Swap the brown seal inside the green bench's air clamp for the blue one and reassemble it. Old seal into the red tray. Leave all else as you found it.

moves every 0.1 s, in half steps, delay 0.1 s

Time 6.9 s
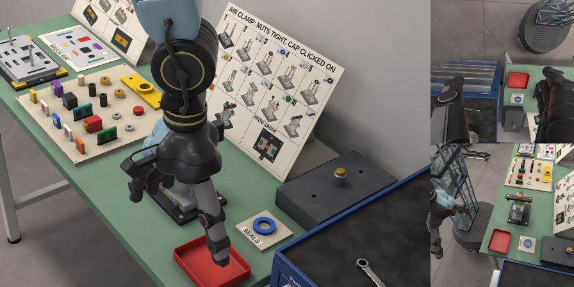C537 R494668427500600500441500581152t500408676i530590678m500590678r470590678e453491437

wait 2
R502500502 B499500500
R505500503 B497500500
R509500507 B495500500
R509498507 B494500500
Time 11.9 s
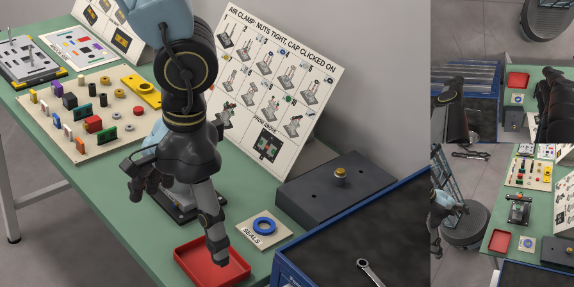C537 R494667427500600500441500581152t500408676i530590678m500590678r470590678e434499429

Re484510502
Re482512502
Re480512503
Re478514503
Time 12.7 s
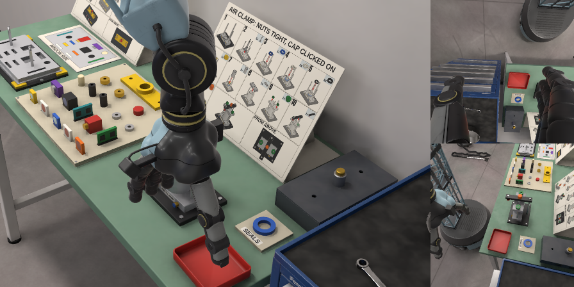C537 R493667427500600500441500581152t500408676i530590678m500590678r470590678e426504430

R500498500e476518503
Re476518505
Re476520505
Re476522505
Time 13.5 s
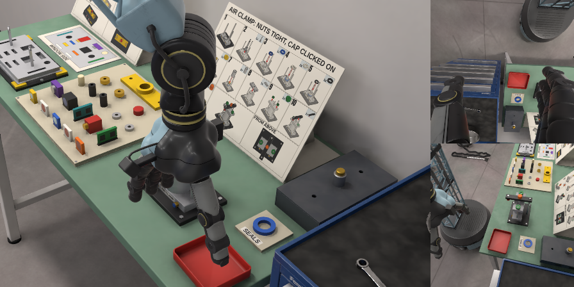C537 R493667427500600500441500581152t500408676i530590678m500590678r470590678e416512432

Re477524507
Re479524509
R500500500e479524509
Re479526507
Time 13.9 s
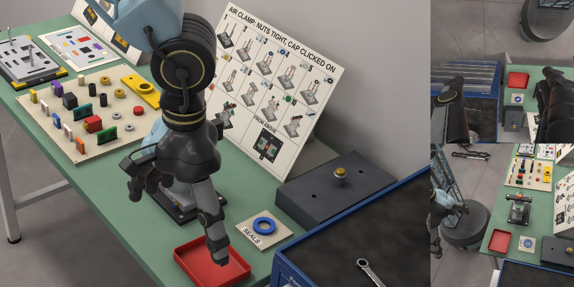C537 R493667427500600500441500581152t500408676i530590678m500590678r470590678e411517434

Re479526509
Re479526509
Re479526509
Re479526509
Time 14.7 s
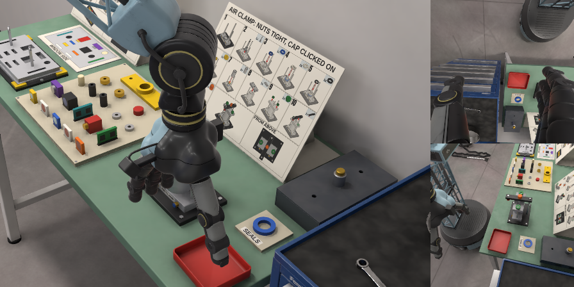C537 R493667427500600500441500581152t500408676i530590678m500590678r470590678e402527438

Re481530511
Re481532511
Re483532510
Re485526508
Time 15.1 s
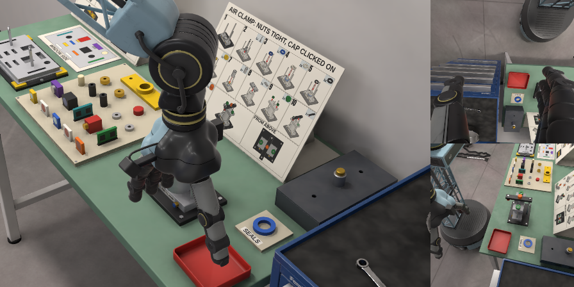C537 R493667427500600500441500581152t500408676i530590678m500590678r470590678e398533441

Re489522506
R500502500e491520505
R500504500e493520507
Re493518505
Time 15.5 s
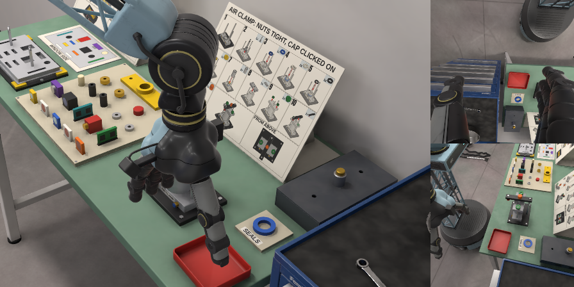C537 R493667427500600500441500581152t500408676i530590678m500590678r470590678e395538442

Re493514505
Re495512505
hold
Re496510503
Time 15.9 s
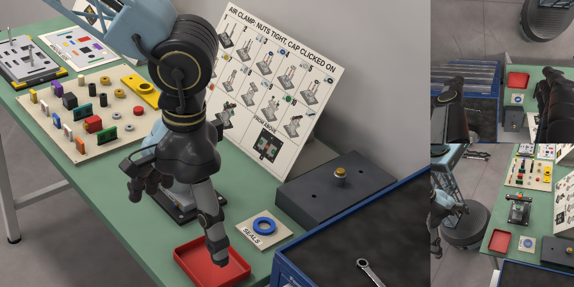C537 R493667427500600500441500581152t500408676i530590678m500590678r470590678e394541444

hold
hold
hold
hold
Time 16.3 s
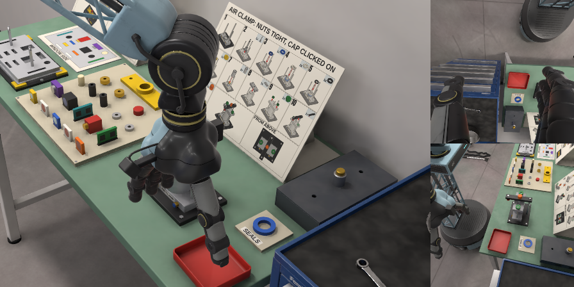C537 R493667427500600500441500581152t500408676i530590678m500590678r470590678e393543444

hold
Ri500504498r500504498
Ri500515493r500515493
Ri500524487r500524487
Ri500528483r500528483
Ri500521485r500521485
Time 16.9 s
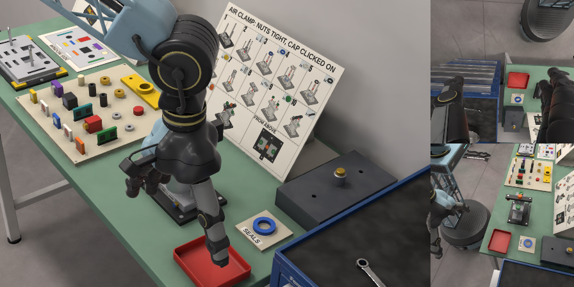C537 R493667427500600500441500581152t500408676i530603672m500590678r470603672e393543444

hold
hold
Ri500502498r500502498
Rt500501500m500499500
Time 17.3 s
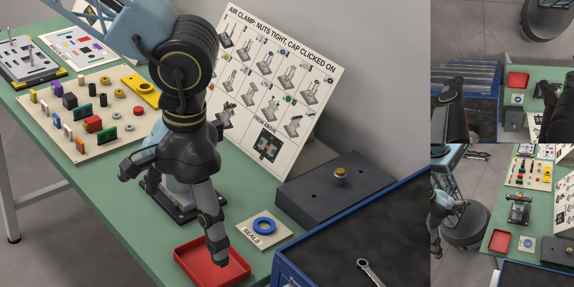C537 R493667427500600500441500581152t500407676i530624657m500590678r470624657e393543444

R500500512t500504500m500496500
R498500527t500508500m500492500
R498500545t500510500m500491500
R497500555t500511500m500490500
R496500561t500509499m500490499
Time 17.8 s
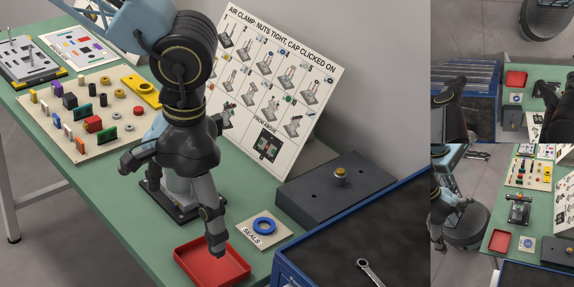C537 R493668432500600500441500581144t500415676i530625657m500582679r470625657e393542446

R496500563t500507499m500490499
R497502563t500506499m500490499
R496502563t500506500m500490500
R497502563t500507500m500489500
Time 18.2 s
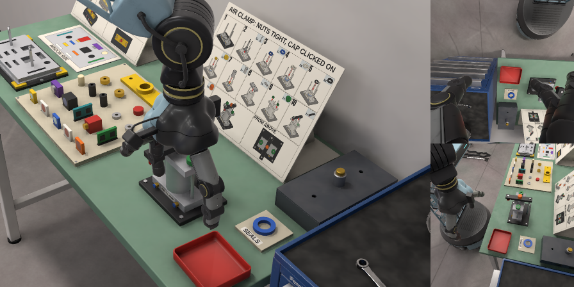C537 R493668445500600500441500581121t500425676i530625657m500569678r470625657e393540451

R497500563t500508500m500488500
R497502563t500509500m500488500
R497502563t500509500m500488500
R497502563t500509500m500489500
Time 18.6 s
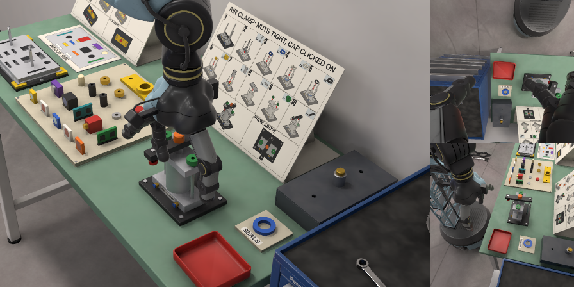C537 R492668458500600499441500581100t500433676i530625657m500556678r470625657e393539456

R497502563t500509500m500495500
R497504563t500509500m500495500
R497504563t500509500
R497502563t500509500
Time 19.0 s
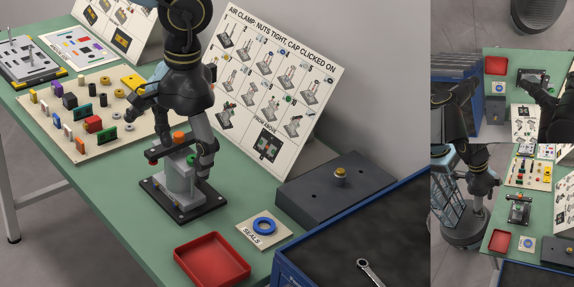C537 R492669471500600499441500581081t500442676i530625657m500546678r470625657e394539460

R498502563t500510500
R498504561t500507500i500498502m500487499r500498502
R497506563t500500499i500501500m500499500r500501500
R497504563t500501500e510506511
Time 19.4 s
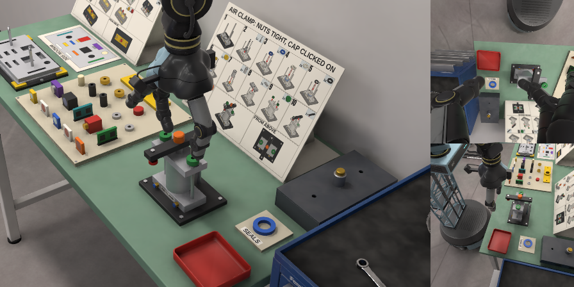C537 R491669484500600499441500581066t500452676i530624657m500542678r470624657e395539464

R496504563t500501500
R498506561
R496506563t500502500
R497508563500498500500
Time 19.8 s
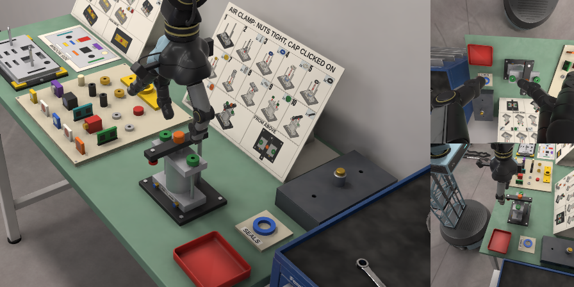C537 R491671497500600499441500581066t500453676i530624657m500543678r470624657e398540467

R497508563
R498510563
R496512563502500500500
R496514561
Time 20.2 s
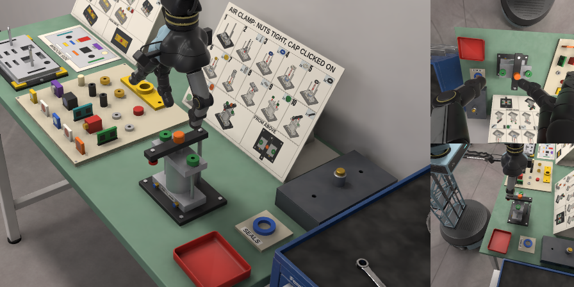C537 R490672510500600499440501580066t500454676i530624658m500543678r470624658e401541471

R496518557
R498522547
R498524533
R498516516
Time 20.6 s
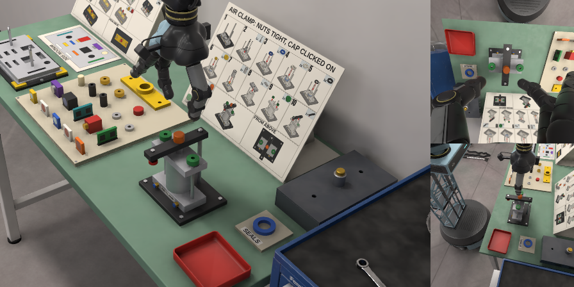C537 R490676522500600500440500580066t500454676i530624658m500543678r470624658e406543475

hold
hold
hold
R500510500t500501500m500499500
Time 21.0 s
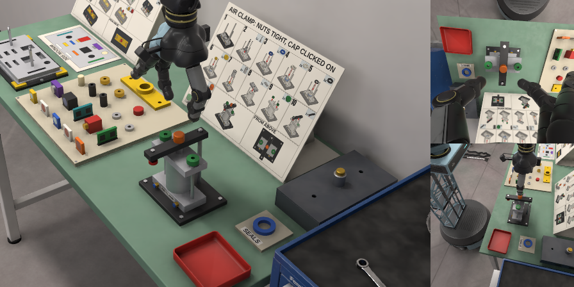C537 R489678524500600500440500580066t500454676i530624658m500543678r470624658e407544475

R498522500t500505500m500496500
R498530500t500508500m500492500
R498532500t500511500m500490500
R498534500t500512500m500489500
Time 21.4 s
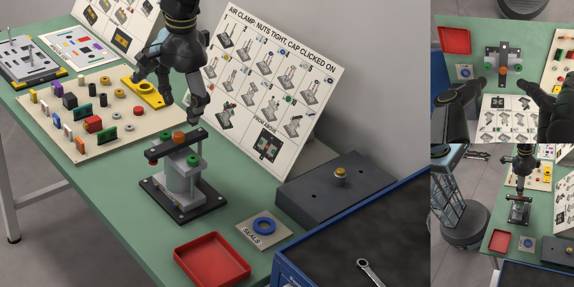C537 R489682524500600500440500580059t500457676i530624658m500540678r470624658e409545476

R498534500t500508500m500494500
R498534500t500505499i500499500m500493499r500499500
R498534502t500501500i500501499m500499500r500501499
R498534500t500503500m500497500
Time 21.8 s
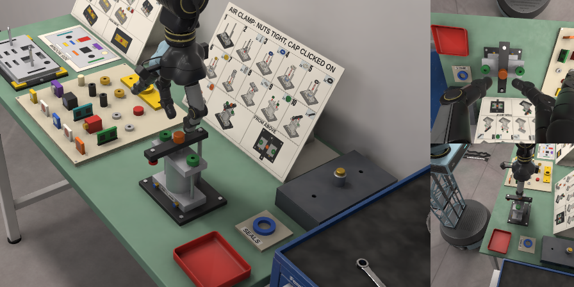C537 R489689524500600500440500580039t500468676i530623658m500530678r470623658e413547476

R500534500t500505499i500503498m500494499r500503498
R498530498t500512497i500499501m500483495r500499501
R498526500t500502500i500502498m500499500r500502498
R500514500t500503500i500501499m500497500r500501499
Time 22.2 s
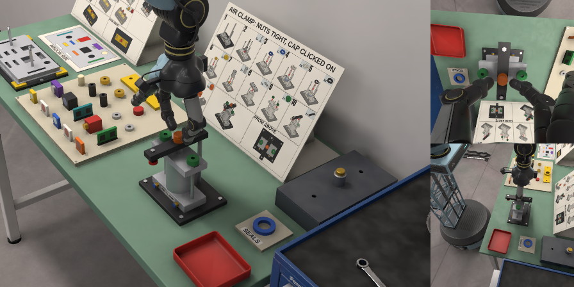C537 R489696524500600500440500580027t500472675i530623659m500522676r470623659e417550477

R502506500t500496502i500502498m500508504r500502498
Rm500505502
Rt500500501m500503501
Rt500504500
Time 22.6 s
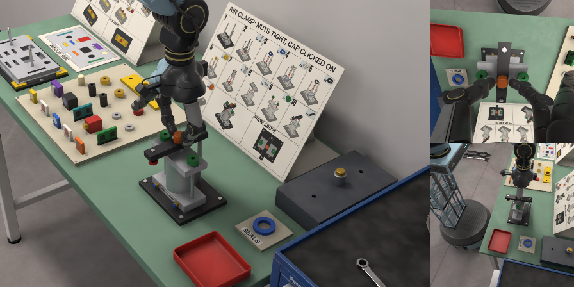C537 R489698524500600500440500580029t500473676i530622659m500525678r470622659e418551477

Rt500505500
Rt500505500
Rt500505500
Rt500502499i500502498m500495499r500502498
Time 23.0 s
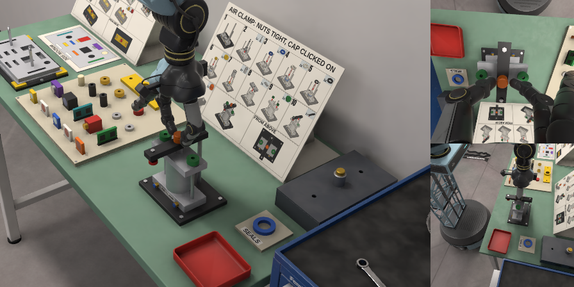C537 R489698525500600500440500580026t500476676i530622659m500526678r470622659e418551477

Rt500507497i500499500m500486496r500499500
Rt500513494i500496503m500477491r500496503
R498498500t500517493i500493505m500474489r500493505
R498484500i500494504r500494504
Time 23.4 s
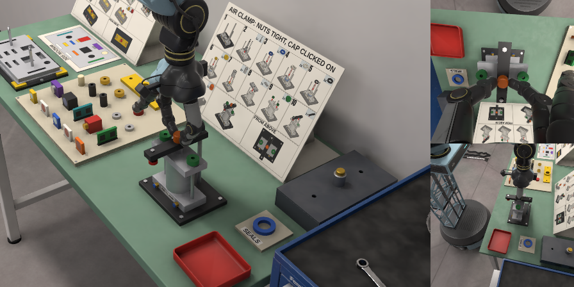C537 R489698524500600500440500580019t500479675i530618663m500521677r470618663e418551477

R500470500t500518493i500496503m500474489r500496503
R500456500i500499501r500499501
R500448500
R500446500i500501499r500501499
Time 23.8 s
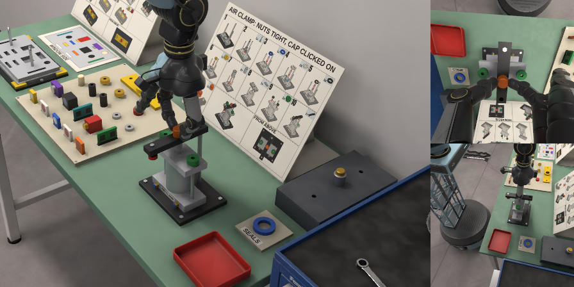C537 R489693525500600500440500580018t500480675i530608671m500521677r470608671e415549477

R504448499
R522456499
R550466499i500497502r500497502
R577478500t500515494i500495503m500476490r500495503
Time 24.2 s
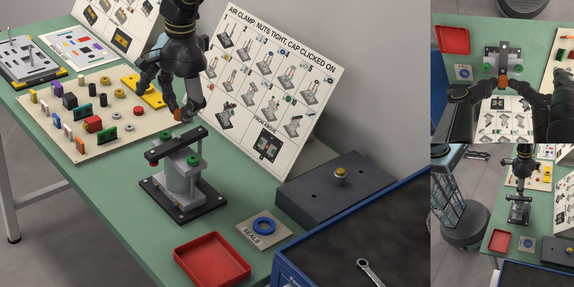C537 R490683525501600500440500580017t500480675i530608670m500521677r470608670e410546476

R595488499t500513495m500478492
R601506500t500515494i500498501m500476490r500498501e572552494
R599526499t500514495i500498501m500478491r500498501
R587550498t500515494i500498501m500476490r500498501
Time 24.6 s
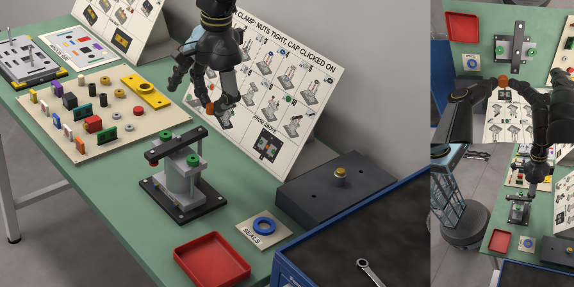C537 R508680524500600500440500580018t500480675i530603673m500521677r470603673e421553475

R575570500t500517493m500473488
R559586500i500498501r500498501
R544596500i500498501r500498501
R530600500
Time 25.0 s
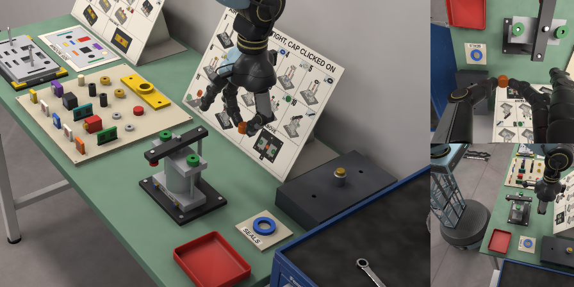C537 R524693524499600500440499580018t500480675i530602674m500521677r470602674e437567476

R518602500
R510602501
R506602501
R502590500
